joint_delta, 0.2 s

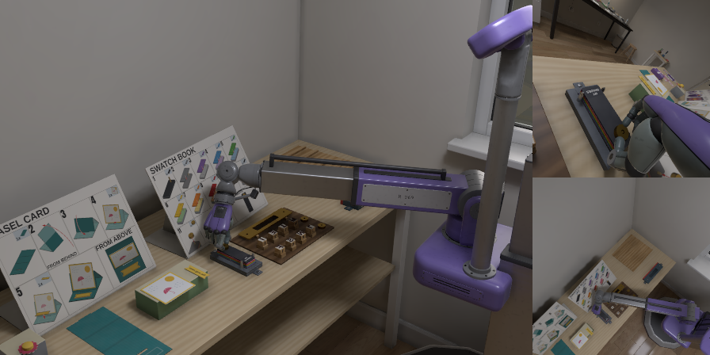R joints -29 92 255 37 -87 -82, 638 455 31, -1 1 -100, -36 93 1, 4, tips 18 31 103, 18 67 104, 6 33 80, -8 30 73, -17 31 64. Torso joints 500. Base. Camera -493 1775 1135, 53 -72 -45, -81 -59 0

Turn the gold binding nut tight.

R498500480487563587496t500503499i500497499m500499496r500499496l501499498 B500500500
